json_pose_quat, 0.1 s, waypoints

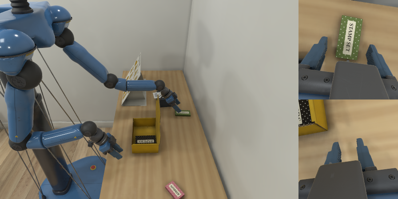R 390 -200 74, 57 0 -82, 1 -100 0, 35. L 769 213 62, 63 -4 -78, -7 -100 -1, 82. Base. Camera 525 -872 903, 3 81 -58, 100 -3 0
{"right": {"position": [0.390, -0.200, 0.074], "rotation": [0.000, -0.954, -0.003, -0.300], "gripper": 0.035}, "left": {"position": [0.769, 0.213, 0.062], "rotation": [0.010, 0.941, -0.035, 0.335], "gripper": 0.082}, "base": [0.000, 0.000, 0.000]}

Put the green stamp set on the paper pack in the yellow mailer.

{"right": {"position": [0.390, -0.200, 0.073]}, "left": {"position": [0.775, 0.211, 0.062], "rotation": [0.009, 0.939, -0.035, 0.342]}}
